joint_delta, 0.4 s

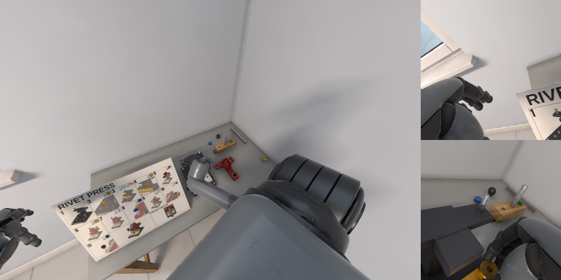R joints -13 14 -17 101 -29 -78 102, 446 -333 844, 19 5 -98, 24 -97 0, 19, tips 15 30 123, 25 67 124, 6 65 124, -13 41 60. L joints 13 51 -23 122 25 -80 53, 557 268 1057, 1 -2 -100, -98 -18 0, 96, tips 17 13 122, 29 -106 123, 6 -107 125, -18 -107 121. Torso joints 792. Base. Head -44 47. Camera 107 -54 1547, 49 -48 -73, -70 -71 0

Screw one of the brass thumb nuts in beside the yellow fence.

R471589472538563588427503t500498500i500503500m500502500r500500501 L500499499498500501500500t500500500m500500500r500500500 B500500500
